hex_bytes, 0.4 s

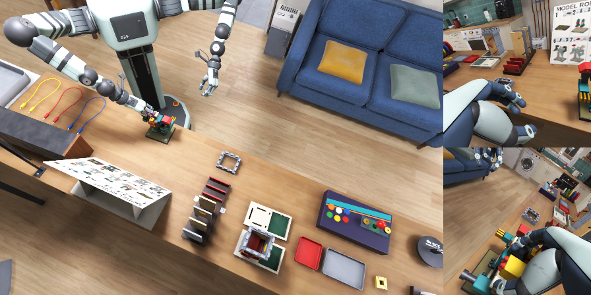R -293 968 675, 13 95 29, 91 0 -41, 49, tips 13 9 104, 20 69 105, 5 74 104, -8 34 55. L -32 953 776, -53 82 -23, -41 -1 91, 26, tips 13 -20 104, 20 -59 105, 5 -58 105, -8 -34 55. Base. Camera 1154, 5 89 45, 100 -6 0

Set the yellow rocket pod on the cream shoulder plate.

80E8067DE80080080067D8008008008008008008007BD80F8008008007FF7FC802800800800ACF800800800800800800800800800800800800800800800
